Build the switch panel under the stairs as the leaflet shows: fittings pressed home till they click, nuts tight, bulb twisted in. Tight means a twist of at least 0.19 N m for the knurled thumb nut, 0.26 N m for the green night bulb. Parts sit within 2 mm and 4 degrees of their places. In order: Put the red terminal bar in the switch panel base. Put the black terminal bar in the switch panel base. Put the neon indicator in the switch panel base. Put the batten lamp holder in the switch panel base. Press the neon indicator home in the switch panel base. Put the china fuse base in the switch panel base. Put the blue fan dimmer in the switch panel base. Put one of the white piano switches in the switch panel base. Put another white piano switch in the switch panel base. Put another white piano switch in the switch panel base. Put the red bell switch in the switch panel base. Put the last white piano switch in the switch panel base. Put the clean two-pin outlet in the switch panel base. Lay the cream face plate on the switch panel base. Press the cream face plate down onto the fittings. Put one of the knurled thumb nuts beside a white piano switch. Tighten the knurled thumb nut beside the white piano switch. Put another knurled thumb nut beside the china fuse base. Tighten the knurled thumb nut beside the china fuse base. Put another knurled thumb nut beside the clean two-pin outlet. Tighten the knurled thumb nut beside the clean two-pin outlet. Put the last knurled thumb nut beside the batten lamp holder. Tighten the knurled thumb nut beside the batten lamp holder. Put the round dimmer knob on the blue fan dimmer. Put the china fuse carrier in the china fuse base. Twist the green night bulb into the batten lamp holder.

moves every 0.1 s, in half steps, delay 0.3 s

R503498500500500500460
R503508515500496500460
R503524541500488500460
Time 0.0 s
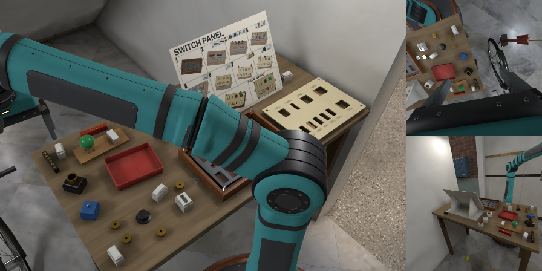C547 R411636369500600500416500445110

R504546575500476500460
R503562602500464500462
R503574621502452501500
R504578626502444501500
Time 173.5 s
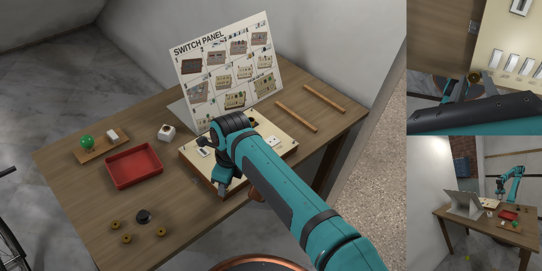C547 R519707395500600500541500591035

R422474448499444502500
R415488443499434502500
R412496440499428502500
R411502439499424502500
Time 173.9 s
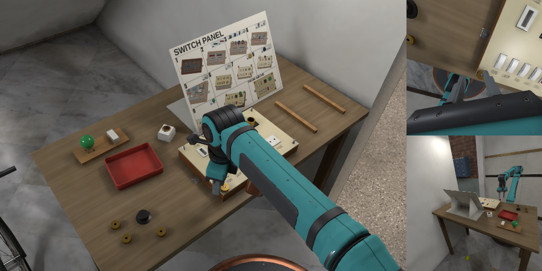C547 R511698389500600501523499597040

R406506438499420502500
R403516435499420502500
R405528437497422500500
R414546441497432500500
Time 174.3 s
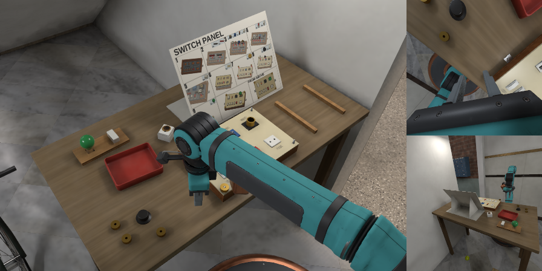C547 R496697379500600501481499598040

R431558452497446500500
R457562468498466503500
R478554483
R493536492
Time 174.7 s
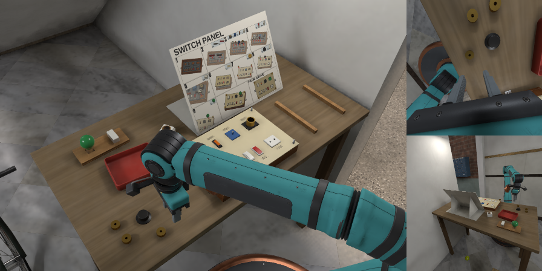C547 R480703369501600500440500580040

hold
hold
hold
R500518497500498500500
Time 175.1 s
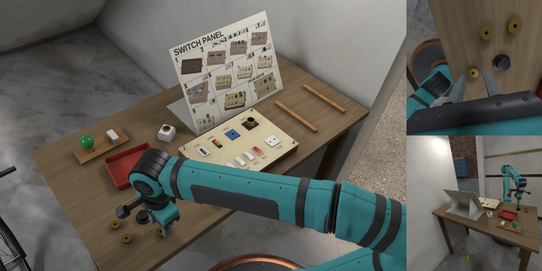C547 R476711366500600499432500573040

R501532496
R501532496
R501516498503500500475
R501504498
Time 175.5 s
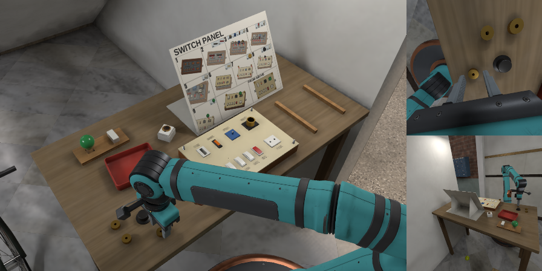C547 R476712366500600499432500573040

R501498498500500500500
hold
R500494500
R502470501500494500500
